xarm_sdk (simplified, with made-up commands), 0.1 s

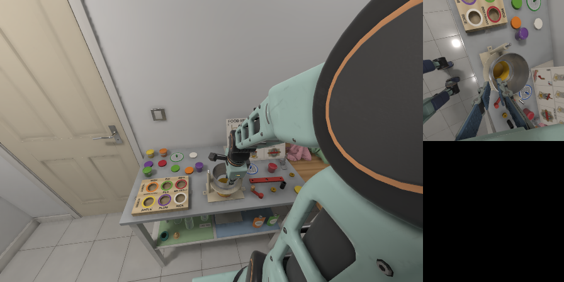R 396 -7 1052, 29 -1 -96, 96 -3 29, 20. Base. Camera 6 124 1557, 80 -10 -59, -13 -99 0
arm.set_servo_cartesian([395.6, -6.6, 1052.0, 162.9, -0.2, 88.1])
arm.set_gripper_position(123)
base.move(0.0, 0.0, 0.0)

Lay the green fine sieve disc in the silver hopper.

arm.set_servo_cartesian([418.1, 10.3, 1069.0, 163.4, -2.3, 85.2])
arm.set_gripper_position(142)
base.move(-0.1, 0.0, 0.0)
